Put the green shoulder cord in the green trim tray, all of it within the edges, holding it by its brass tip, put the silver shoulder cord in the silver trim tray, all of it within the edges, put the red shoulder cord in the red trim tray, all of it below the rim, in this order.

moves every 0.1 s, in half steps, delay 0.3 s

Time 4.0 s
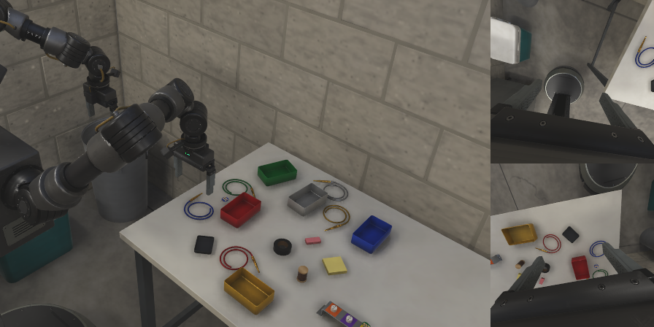C536 R477730541500600500422500563110e448651485 L396730618500600500578500437110e329640611

hold
R500496500 L500496500
R500484500e500484500 L500484500e500484500
R500468500e500468500 L500468500e500468500
R497452500e498456501 L498454501e500456500
R497444500e494450502 L497446500e497454497
R500448500e496452501 L499448498e497454497
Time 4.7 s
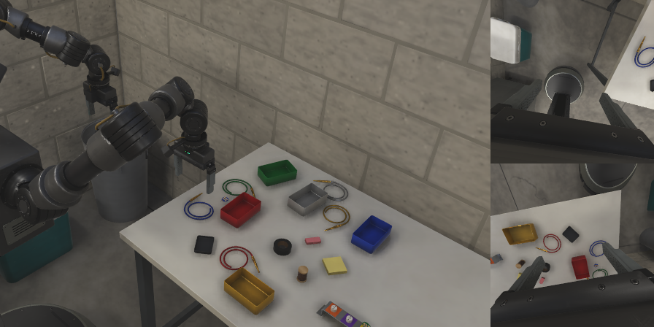C536 R477727541500600500422500563110e448650485 L397727618500600500578500437110e329639611

R500456500e500456500 L500454500e500456500
R500458500e502458499 L500458500e500456500
R500456500e500456500 L500456500e500456500
R500456500e500456500 L500456500e500456500
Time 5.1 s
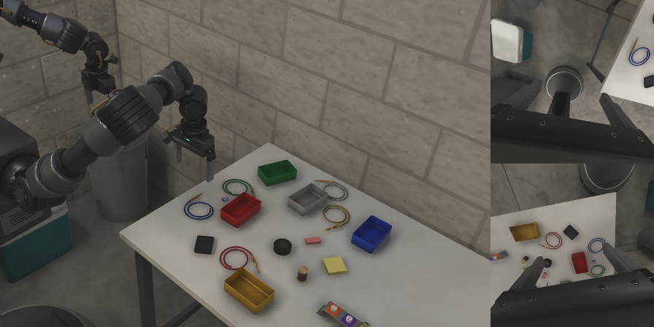C536 R477717541500600500422500563110e447641485 L396717618500600500578500437110e328629611

R498458501e500458500 L498458501e501458502
R498458501e502458499 L498458501e501458502
R500466500e504462499 L500466500e503460503
R500480500e506472498 L500480500e505470503
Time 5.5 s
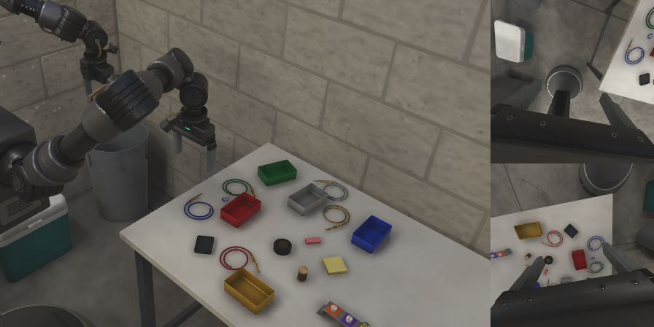C536 R477708541500600500422500563110e447632485 L396708618500600500578500437110e328620611

hold
L500500500
R500498500
hold
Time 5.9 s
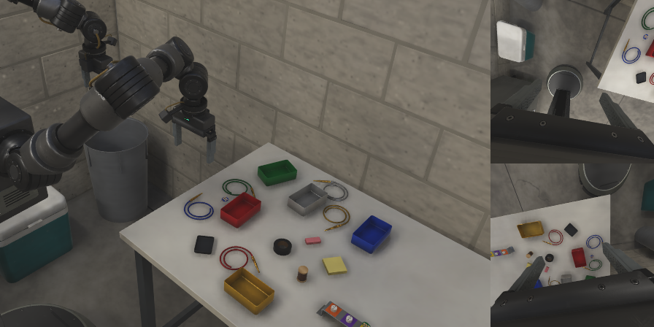C536 R477702541500600500422500563110e448624485 L396702618500600500578500437110e329612611

hold
B501500501
B505500507
B512500519
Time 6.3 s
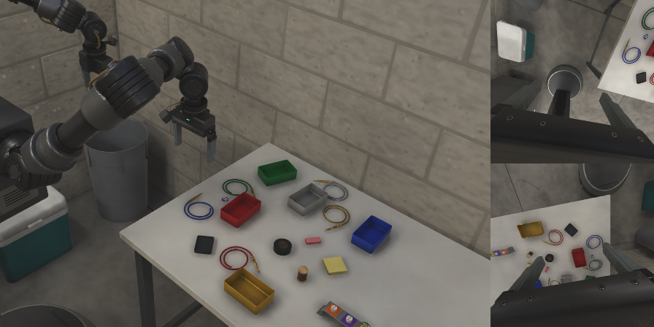C536 R477702541500600500422500563110e448624485 L396702618500600500578500437110e329612611

B522501534
R502502512 L501502510 B531501548
L500504513 B538502557
B543503566
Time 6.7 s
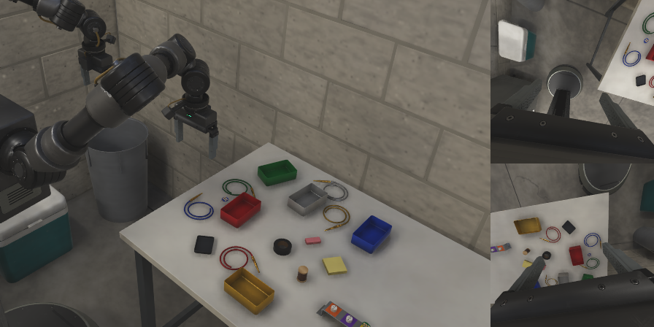C536 R478702548500600501420500560110e451624490 L395702622500600501580500440110e328612613

R498498504 B546503571
B548503573
R496498501 B548503573
L497498500 B547503572
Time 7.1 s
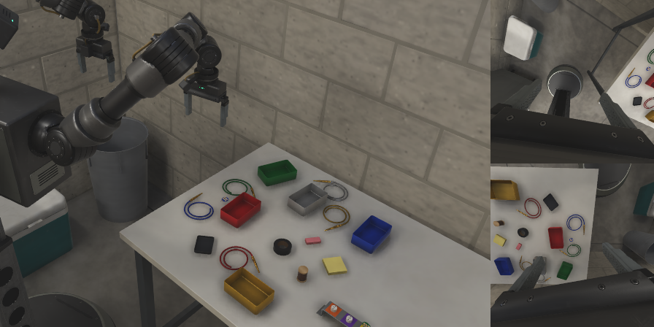C536 R482702598500600500409500542110e468624537 L385702653500600500591500458110e321612630

B542503564
B537502556
B530502544
R499496490 B522501533
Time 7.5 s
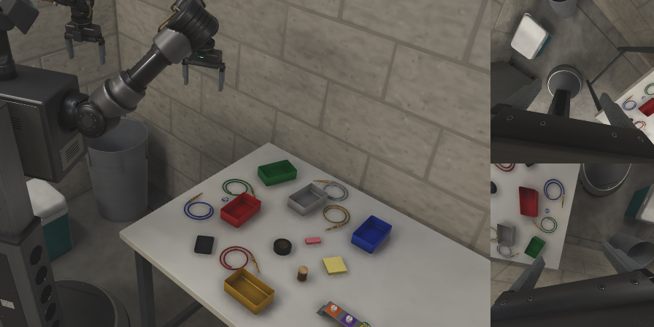C536 R476702643500600500403500524110e474624573 L371702678500600500597500476110e314612641

R502496490 B513501519
L504498492 B505501505
R504498492 B504501494
L503498495 B509500485
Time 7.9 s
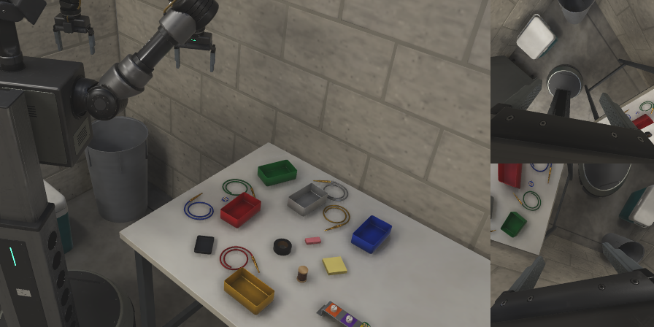C536 R468702670500600499401500512110e474624605 L358702693500600500599500488110e306612649

B515500476
R502504506 B520500467
R502504506 B526500459
L503500500 B531499449
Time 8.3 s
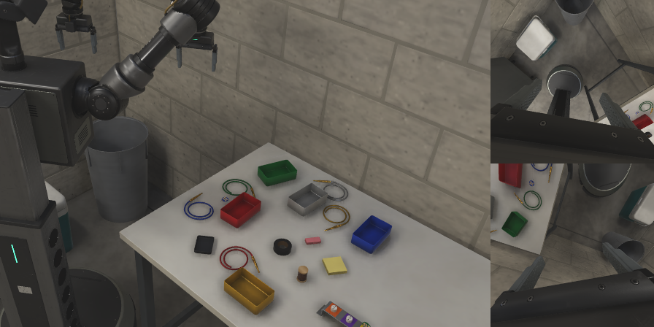C536 R471702668500600500401500514110e474624607 L362702693500600500599500486110e307612653

B535498441
R503500497 B539498435
L503500500 B542498431
R501500502 L503502503 B546497425
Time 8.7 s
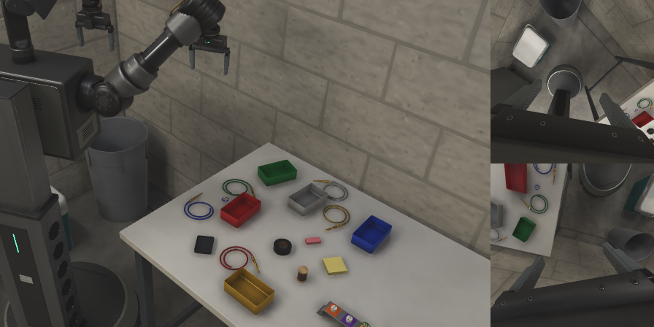C536 R483702664500600500404500527110e479624602 L378702703500600500596500473110e317612667

R500500500 B549496420
B550496419
B552496416
B553495416
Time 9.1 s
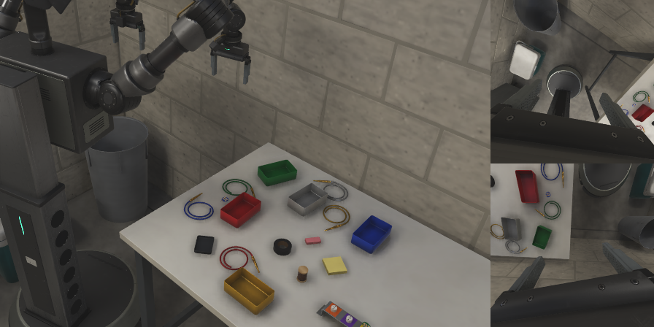C536 R501702652500600500411500546110e484624592 L407702711500600500589500454110e339612688

B553495415
B553495417
B551496422
B550496423
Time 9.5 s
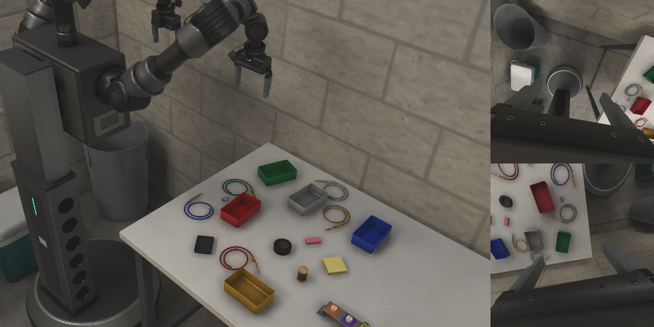C536 R520702631500600500425500567110e488624579 L443702713500600500575500433110e371612707

B548496426
B544496431
B541497437
B536497445
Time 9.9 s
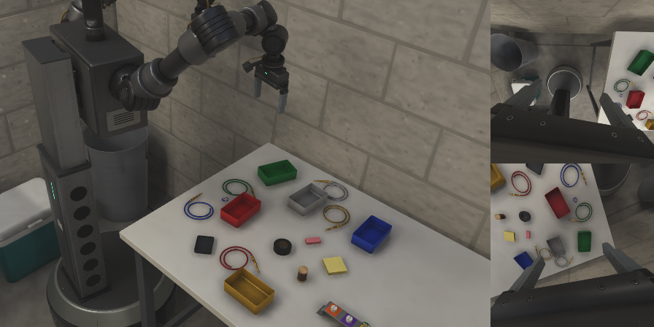C536 R532702609500600500443500582110e489624565 L477702706500600500557500418110e406612718

L496498501 B533498450
R498498501 B528498458
B523498466
B518499473
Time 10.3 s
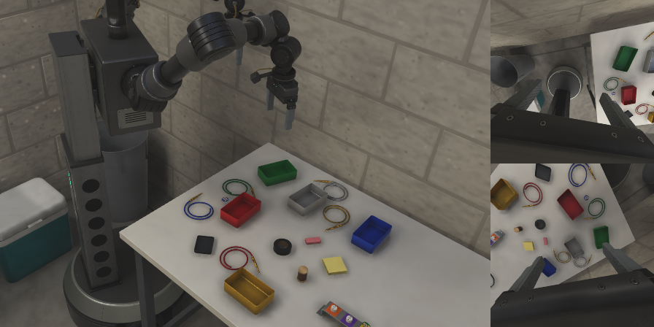C536 R538702589500600500460500592110e487624554 L503702695500600500540500408110e436612720

L496498501 B512499482
R497498503 B506499490
L495498504
R497498503
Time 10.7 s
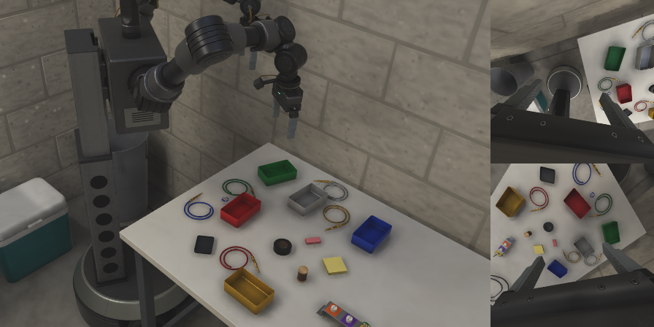C536 R541702580500600500469500595110e485624549 L515702688500600500531500405110e453612719

hold
hold
hold
hold
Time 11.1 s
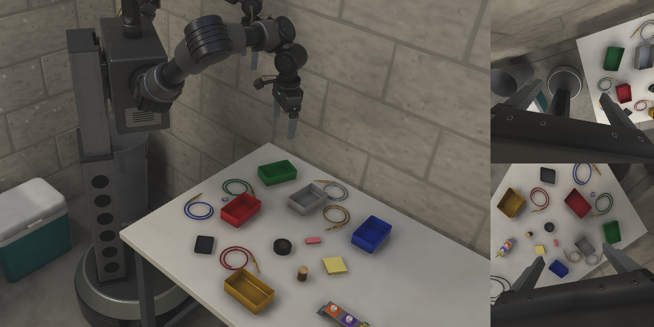C536 R540702579500600500470500595110e486624548 L515702688500600500530500405110e455612719

R498498501
hold
hold
hold
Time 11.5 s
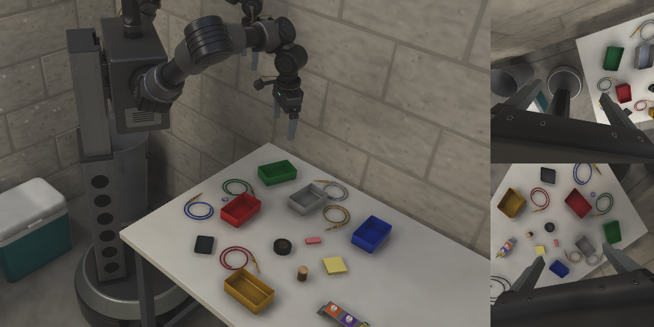C536 R540702579500600500470500595110e485624548 L516702688500600500530500405110e455612719

L494500508 B500500500
L485500520
L472498539
L460498555e473484551
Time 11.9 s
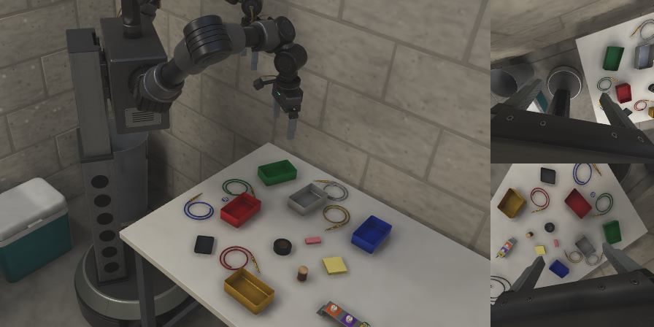C536 R540702579500600500470500595110e485624548 L516702688500600500530500405110e455612719

L452500561e475488570
L453500560e480496576
L466500547e486500561
L477500529e491502539
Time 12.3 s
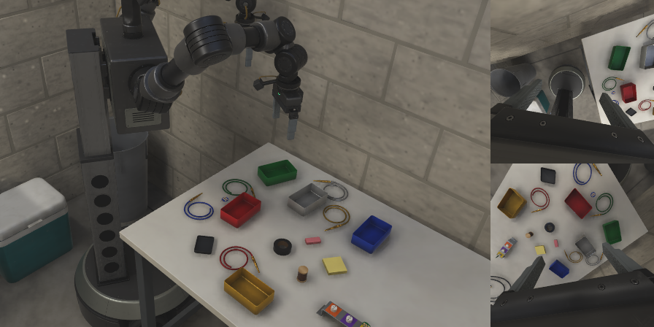C536 R540702579500600500470500595110e485624548 L509702696500600500530500405110e452610725

L489500512
hold
hold
hold
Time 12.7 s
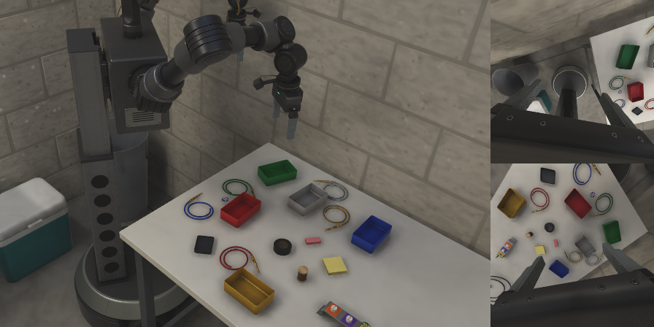C536 R540702579500600500470500595110e485624548 L503702705500600500530500405110e448609738

hold
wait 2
R500500497
R498500491502498499500
R494500484502494499500
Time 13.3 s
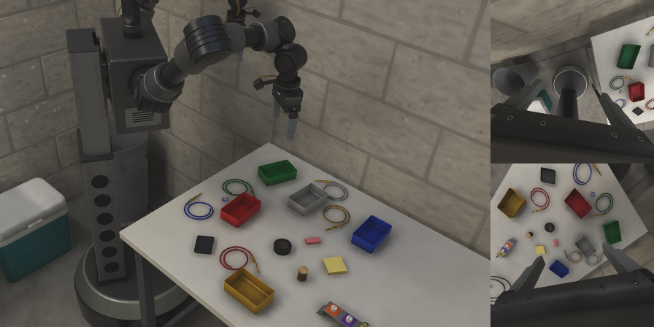C536 R540702579500600500470500595110e485624548 L503702705500600500530500405110e448609739

R492502475502492499500
R490504466503490497500
R490506459505488496500
R486508455506484495500e466514463
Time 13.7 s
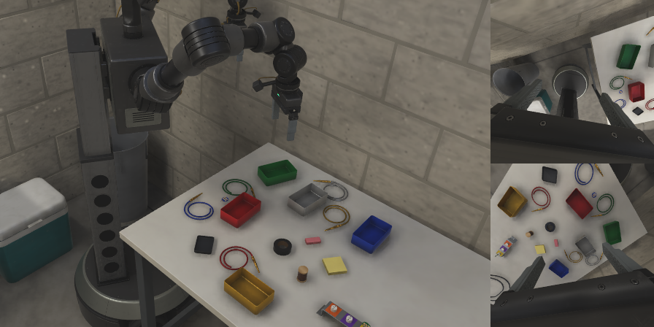C536 R540702577501600501467500594110e484624546 L503702705500600500530500405110e448609739

R482512450507480496500e463518458
R476518447507476496500e460526452
R474526446509472495500e461534447
R472534448510468494500
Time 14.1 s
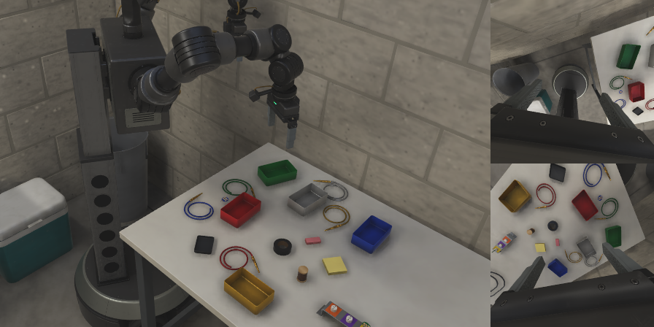C536 R537704568503600505458497591110e479627539 L503702704500600500530500405110e448609739

R472542453510466494500 L500500500
R471550462512460493500
R471558472514456491500
R473564483515450490500
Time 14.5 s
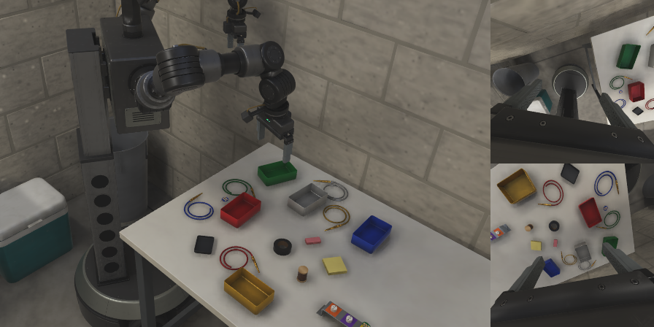C536 R532710557505599513440493580110e470634528 L503702704500600500530500405110e448609739

R472572497515444487500
R476576512517440486500e487586459
R479578528517434483500e499596464
R485578544517428480500e514598473
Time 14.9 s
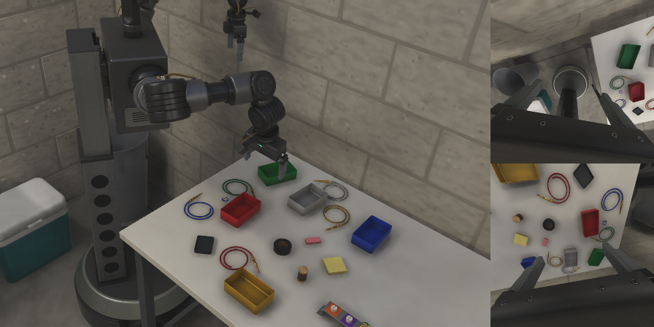C536 R526722552505597525417490554110e463648517 L503702704500600500530500405110e448609739

R489574559518424477500e523596481
R492568572517420473500e535590492
R494562583515416472500e548588499
R497554591516414469500e559578508
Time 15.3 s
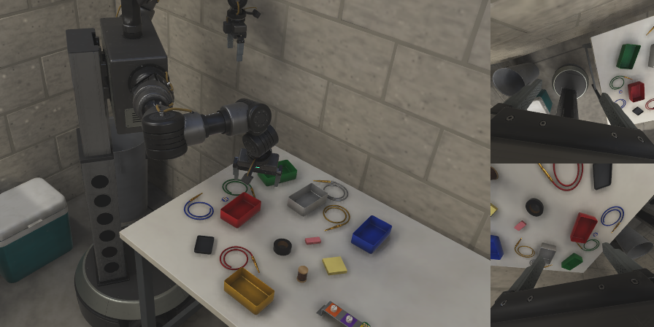C536 R522740560501591541400501501110e464672508 L503702704500600500530500405110e448609739

R498546598516408466500e567570517
R497538599515406462500e569560526
R495528598514406460500e575550531
R496520592511406460500e579528538
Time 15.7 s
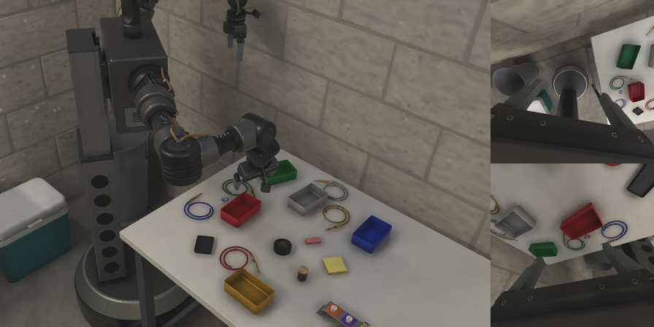C536 R521751576493587549415521451110e472685509 L503702704500600500530500405110e448609739

R495514585508406457500e581508541
R494508578507404455500e580494546
R495502566504406458500e576488551
R496500555502410462500e572476552
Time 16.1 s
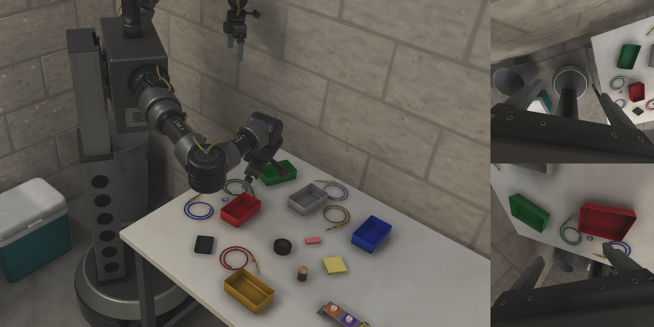C536 R520756595484586549472543414110e487696516 L503702704500600500530500405110e448609739

R499498545498412463500e569464555
R503494534496416464500e559456552
R504492523493420467500e549448550
R504490515493422470500e541446549
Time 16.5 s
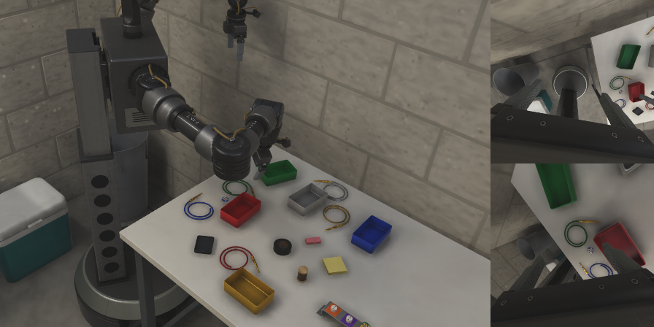C536 R520757608480590539544543421110e503693526 L503702705500600500530500405110e448609739

R508488506490428472500e534444544
R510488499490436475500e526444546
R512488495488442479500e520444540
R512486493487448482500e515446537
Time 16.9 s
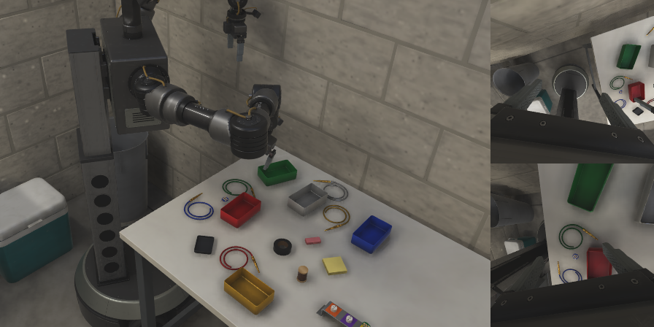C536 R521755613484596524587525458110e514683537 L503702705500600500530500405110e448609739

R512484490486454483500e511450532
R511486488487460485500e506456529
R511488488488466489500e504462523
R509488490491474492500e501468517
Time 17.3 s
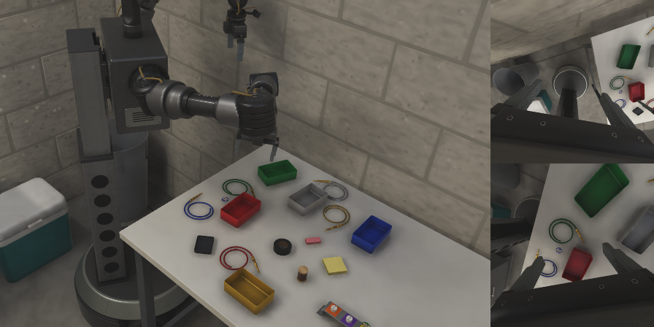C536 R523753612492599511600509496110e518672545 L503702705500600500530500405110e448609739

R509490492492480494500e502474514
R506494495495486494500e501482510
R502496496
hold
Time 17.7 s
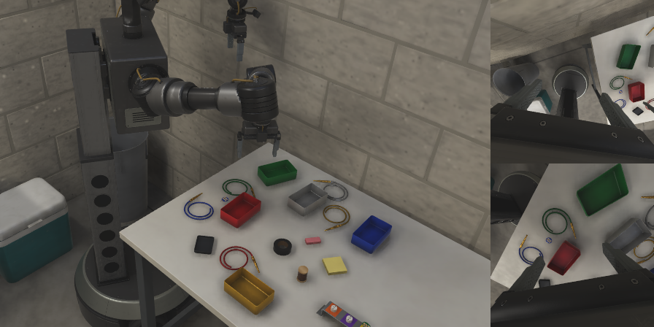C536 R525750609498600502598501518110e519664550 L503702705500600500530500405110e448609739

R500500500498500501500
hold
hold
R500504500500500500460
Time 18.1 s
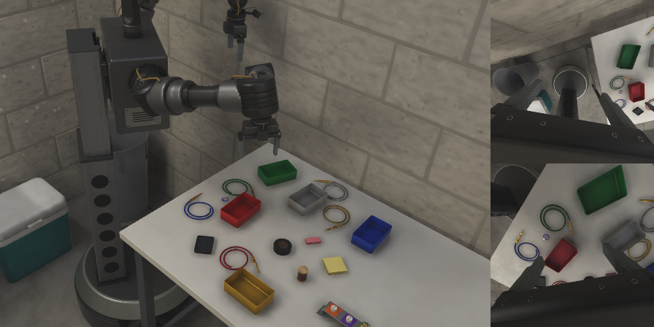C536 R526750609500600500597500522110e519661551 L503702705500600500530500405110e448609739

R500530503502500499460
R498558504502500499460
R499576506500500500460
R501578507500500500460
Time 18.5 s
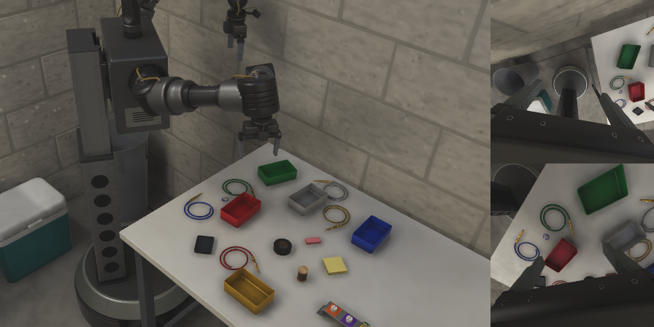C536 R526752609500600500597500523101e520663552 L503702705500600500530500405110e448609739

R501578507500500500460e522546520
R499578506500500500463
R499576506
R498576507502500499500
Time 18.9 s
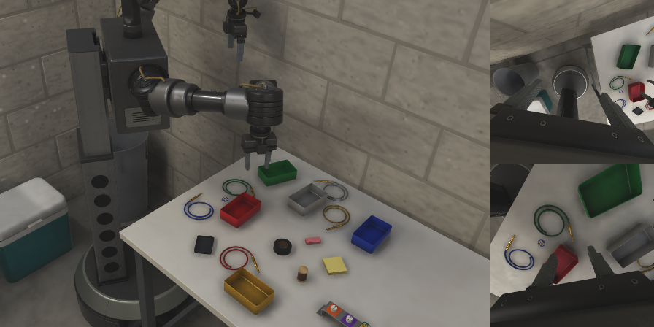C536 R526766610500600500597500523050e523670555 L503702705500600500530500405110e448609739

R498576507
R499574506
R500562503
R498546501
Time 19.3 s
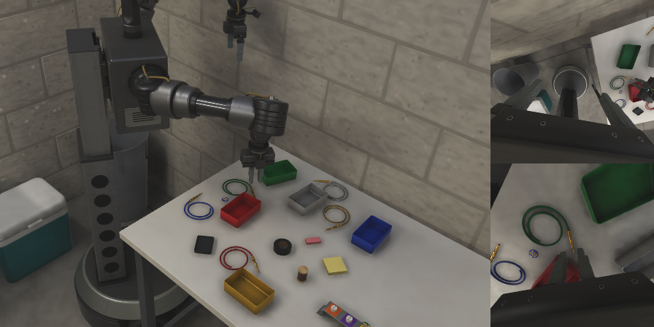C536 R526782611500600500597500523020e527681558 L503702705500600500530500405110e448609739

R500528500
R500516500e501506507
R501508502
hold
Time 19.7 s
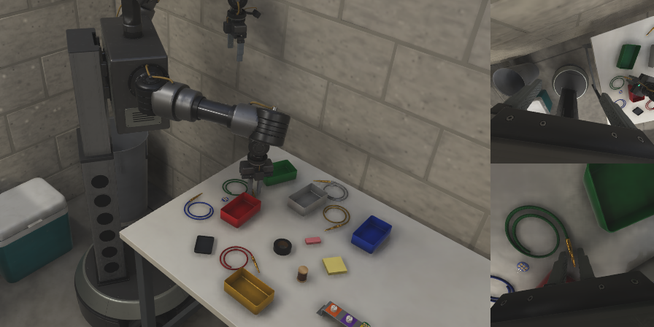C536 R526794612500600500597500523020e529691561 L503702705500600500530500405110e448609739

hold
hold
R499500498500500500480
hold
hold
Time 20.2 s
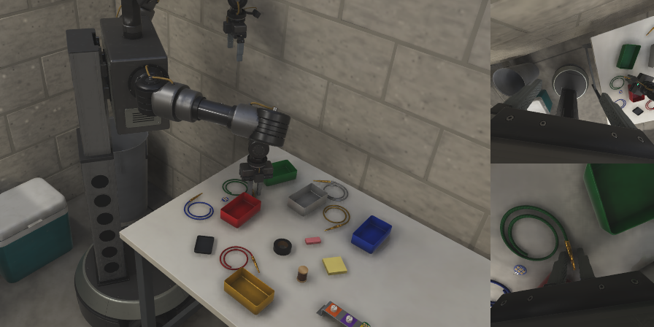C536 R526795612500600500597500523020e529692562 L503702705500600500530500405110e448609739

hold
hold
hold
R501496502
R501482502
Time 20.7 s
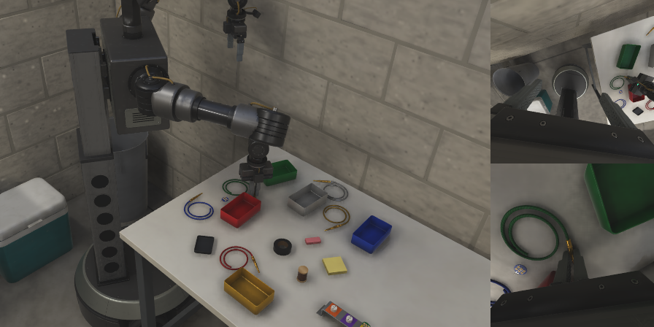C536 R526795612500600500597500523007e529692561 L503702705500600500530500405110e448609739

R500460500
R497434500
R494414499
R494402499
R493394498500502500500e481424487
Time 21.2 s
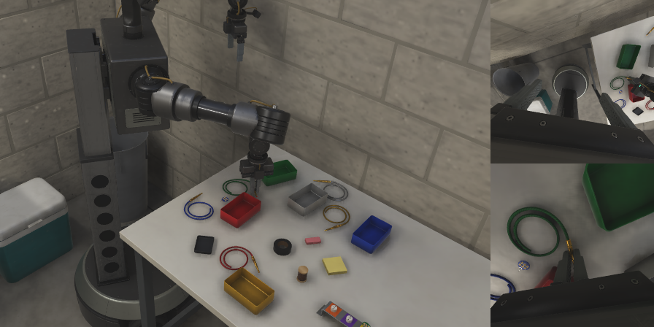C536 R526790612500600500597500523007e529689561 L503702705500600500530500405110e448609739

R490390498500506500500e477420485
R487390497498510501500e474424485
R486390496500514503500e467426483
R486392496500514503500e463424484
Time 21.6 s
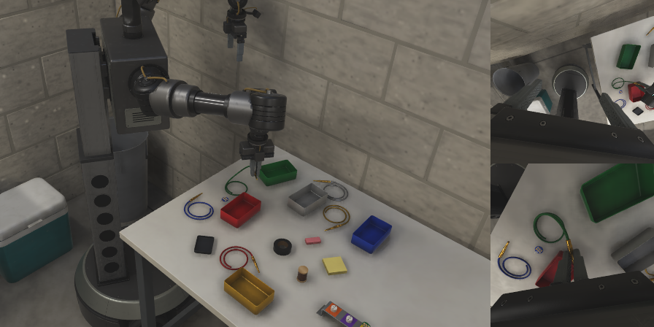C536 R525769612501600501598499522007e526676557 L503702705500600500530500405110e448609739

R485392497498516501500e456412487
R486390499498520501500e451412488
R486390499500522500500e449422488
R487388497500522500500e440420490
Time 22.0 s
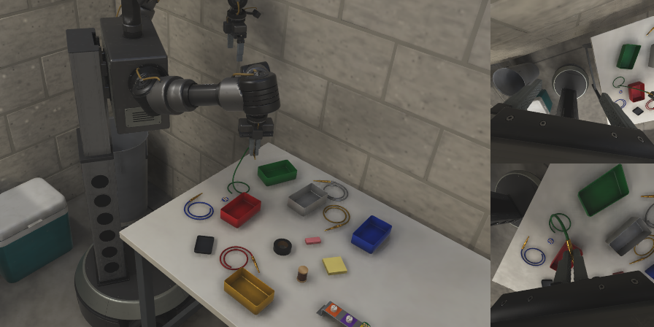C536 R522747611500600501599500513007e519660553 L503702705500600500530500405110e448609739

R489390496498522501500e440424493
R492390499500524503500e445436499
R502390506500524503500e447434508
R513390513500524500500e447430524
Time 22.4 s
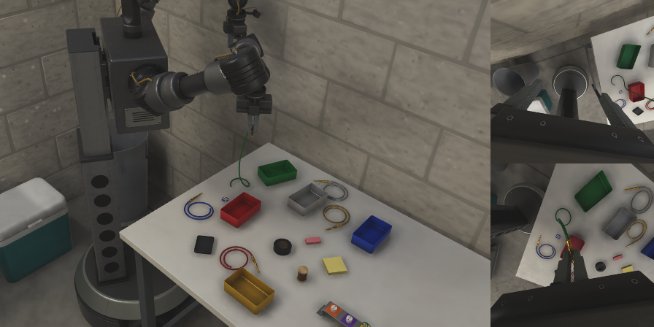C536 R519725610501600501600499498007e508643550 L503702705500600500530500405110e448609739

R525390518500524500500e457432539
R536392525500522500500e461432556
R550402532498520501500e468434574
R558418535499520498500e481444586
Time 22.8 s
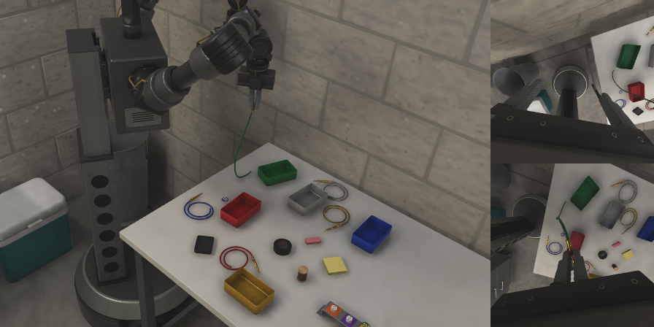C536 R521699612500600501598500479007e495626554 L503702704500600500530500405110e448609739

R563438538499518498500e489454590
R563456538499516498500e496464589
R562476537500514500500
R561492535502510499500
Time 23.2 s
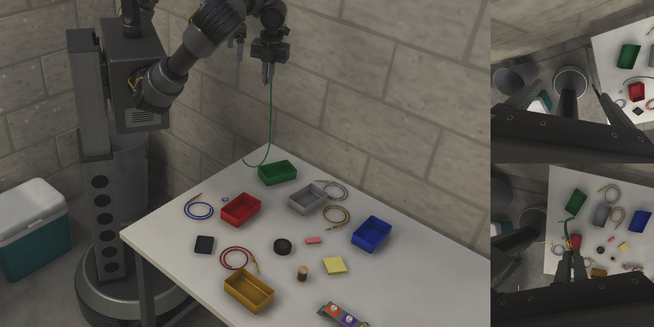C536 R532682619500600501594501465007e490615570 L503702705500600500530500405110e448609739

R555500532502508499500
R546502527499504498500
R532502520499502498500
R523500515
